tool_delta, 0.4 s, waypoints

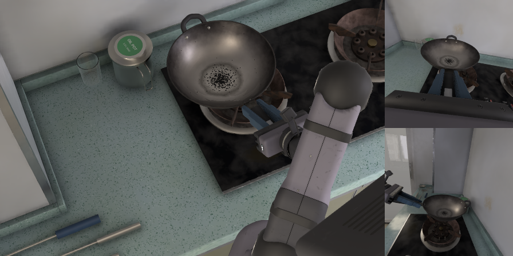R 124 1296 816, -42 48 77, 88 2 47, 29. Camera 2272, -2 86 51, 100 2 0

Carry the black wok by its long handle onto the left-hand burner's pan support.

R457543495490504506471
